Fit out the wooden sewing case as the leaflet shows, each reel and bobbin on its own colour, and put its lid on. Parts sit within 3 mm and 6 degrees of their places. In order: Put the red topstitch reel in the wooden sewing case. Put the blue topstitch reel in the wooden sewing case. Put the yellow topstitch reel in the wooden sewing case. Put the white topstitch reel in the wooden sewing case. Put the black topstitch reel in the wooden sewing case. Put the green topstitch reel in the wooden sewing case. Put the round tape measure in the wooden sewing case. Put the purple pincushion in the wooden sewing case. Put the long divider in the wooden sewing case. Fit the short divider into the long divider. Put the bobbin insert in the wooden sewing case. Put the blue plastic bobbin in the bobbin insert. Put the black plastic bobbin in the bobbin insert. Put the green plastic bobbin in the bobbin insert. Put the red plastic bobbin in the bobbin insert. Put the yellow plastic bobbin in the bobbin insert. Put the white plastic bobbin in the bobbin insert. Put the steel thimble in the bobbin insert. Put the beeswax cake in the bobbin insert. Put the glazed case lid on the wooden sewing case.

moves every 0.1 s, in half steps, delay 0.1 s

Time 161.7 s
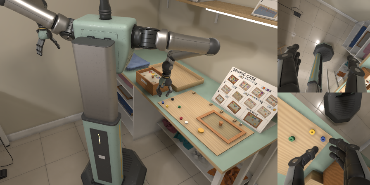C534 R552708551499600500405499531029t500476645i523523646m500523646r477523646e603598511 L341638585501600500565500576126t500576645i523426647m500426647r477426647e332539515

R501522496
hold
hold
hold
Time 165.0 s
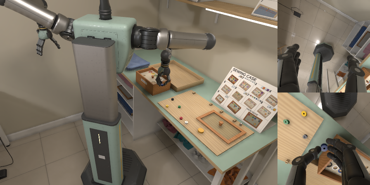C534 R550694575499600501406499535017t500484645i523515646m500518647r477515646e601596525 L341638585501600500565500576126t500576645i523426647m500426647r477426647e332539515

R493496604500504500500e471496583
R492498606501504498500e465502583
R491498608501504498500e458504583
R491500603e457500576
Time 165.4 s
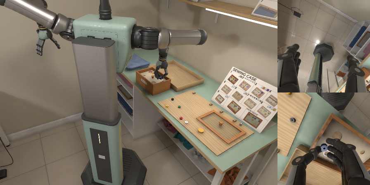C534 R548693598500600500407499538017t500484645i523515646m500518647r477515646e594595544 L341638585501600500565500576126t500576645i523426647m500426647r477426647e332539515

R492502595502502501500
R494504573
R497510542
R500510517
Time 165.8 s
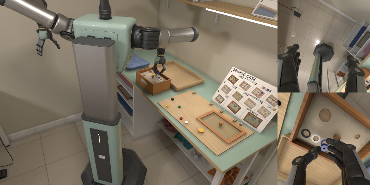C534 R547694617499600500408499539017t500484645i523515646m500518647r477515646e585596559 L341638585501600499566500576126t500576645i523426647m500426647r477426647e332539515

R503504503
hold
R501498498
hold
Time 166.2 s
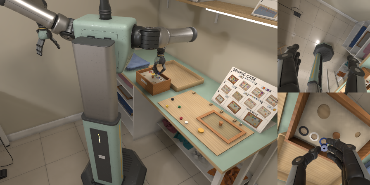C534 R547695619499600501408499539017t500484645i523515646m500518647r477515646e584597561 L341638585501600500565500576126t500576645i523426647m500426647r477426647e332539515

hold
R501508498
R501516496
R501524496
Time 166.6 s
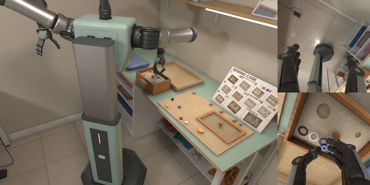C534 R547697619499600501408499539017t500484645i523515646m500518647r477515646e583597561 L341638585501600499565500576126t500576645i523426647m500426647r477426647e332539515

R503526497
R503524497
R501518498
R501512498
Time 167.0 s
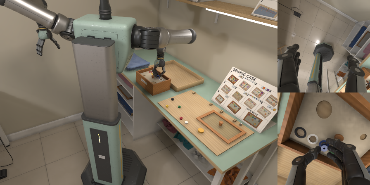C534 R547702619499600501408499539017t500484645i523515646m500518647r477515646e583600561 L341638585501600500565500576126t500576645i523426647m500426647r477426647e332539515

R501508496
R501506498
R501504498
R500506500
